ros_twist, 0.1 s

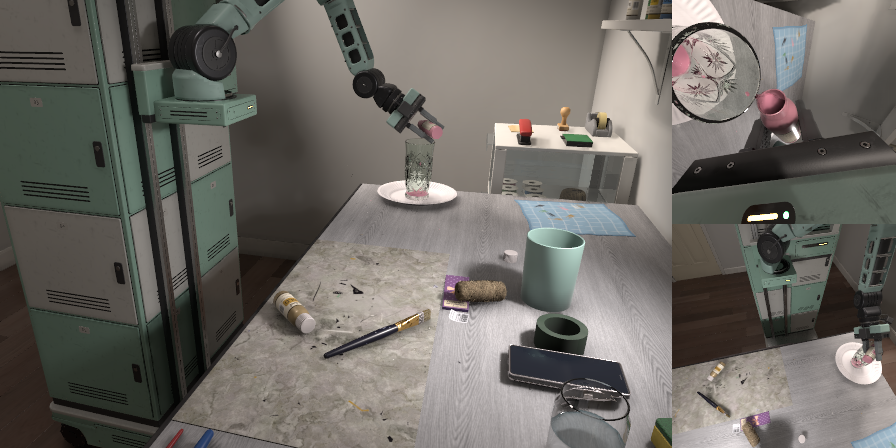R 735 158 201, 83 -8 -55, 54 29 79, 33. Camera 854 -1225 472, -26 90 -36, 96 27 0

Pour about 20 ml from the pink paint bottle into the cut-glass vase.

twist: {linear: {x: 0.000, y: 0.000, z: 0.000}, angular: {x: 0.00, y: 0.00, z: 0.00}}
gripper: {position: 0.000}
